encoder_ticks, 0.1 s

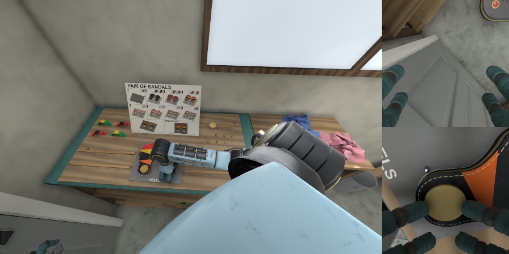R joints 7 22 -37 102 22 -99 100, 357 -148 883, -7 -5 -100, 49 -87 1, 29, tips 19 -23 109, 19 23 109, -19 18 107, -19 -18 107. L joints -23 53 -3 128 40 -82 31, 341 315 962, 18 0 -98, -98 0 -18, 92, tips 18 54 131, 19 -54 131, -19 -55 131, -19 54 131. Torso joints 873. Base. Head -42 52. Camera 108 -50 1566, 46 -42 -79, -67 -74 0
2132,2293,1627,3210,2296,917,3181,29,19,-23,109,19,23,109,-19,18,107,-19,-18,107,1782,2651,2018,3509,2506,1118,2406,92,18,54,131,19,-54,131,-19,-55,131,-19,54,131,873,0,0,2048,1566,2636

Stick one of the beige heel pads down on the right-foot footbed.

2133,2294,1628,3215,2298,910,3183,14,19,-19,107,19,17,106,-19,18,107,-19,-18,107,1780,2651,2019,3510,2505,1119,2406,92,18,54,131,19,-55,131,-19,-54,131,-19,54,131,873,0,0,2048,1566,2636
